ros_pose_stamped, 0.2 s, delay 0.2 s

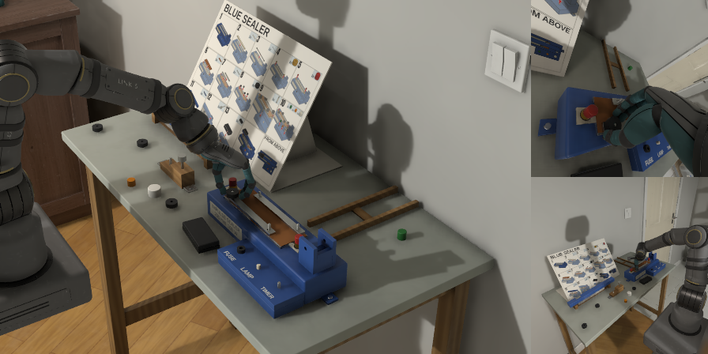R 469 -142 81, 0 0 -100, 72 -70 0, 26, tips 14 20 105, 17 59 105, 4 59 105. Base. Camera -238 -1373 1018, 45 71 -54, 84 -54 0
pose: {position: {x: 0.4693, y: -0.1420, z: 0.0806}, orientation: {x: 0.921, y: 0.390, z: 0.001, w: 0.001}}
gripper: {position: 0.0256}
thumb: {thumb_x: 0.0135, thumb_y: 0.0204, thumb_z: 0.1046}
index: {index_x: 0.0173, index_y: 0.0585, index_z: 0.1053}
middle: {middle_x: 0.0035, middle_y: 0.0587, middle_z: 0.1051}
base: {forward: 0.0000, left: 0.0000, turn_left: 0.000}

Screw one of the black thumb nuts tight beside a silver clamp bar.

pose: {position: {x: 0.4689, y: -0.1423, z: 0.0806}, orientation: {x: 0.921, y: 0.390, z: 0.001, w: 0.001}}
gripper: {position: 0.0159}
thumb: {thumb_x: 0.0124, thumb_y: 0.0253, thumb_z: 0.1046}
index: {index_x: 0.0173, index_y: 0.0535, index_z: 0.1053}
middle: {middle_x: 0.0035, middle_y: 0.0537, middle_z: 0.1051}
base: {forward: -0.0002, left: -0.0001, turn_left: 0.000}
